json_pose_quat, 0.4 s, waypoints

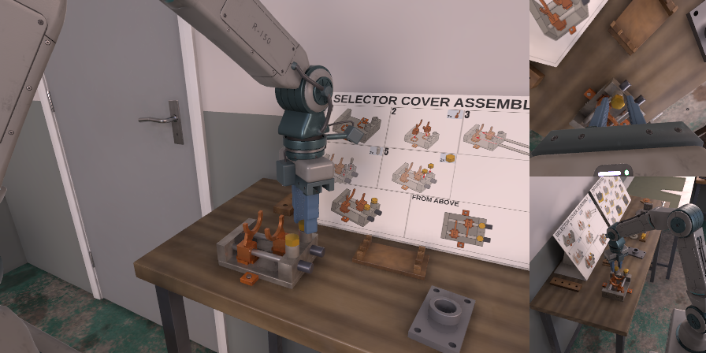R 484 -231 85, 0 0 -100, -66 -75 0, 32. Base. Camera -18 -437 373, 82 46 -35, 47 -88 -5
{"arm": {"position": [0.484, -0.231, 0.085], "rotation": [0.001, 0.936, -0.351, -0.001], "gripper": 0.032}, "base": [0.000, 0.000, 0.000]}

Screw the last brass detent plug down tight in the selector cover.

{"arm": {"rotation": [0.001, 0.961, -0.277, -0.001], "gripper": 0.000}}
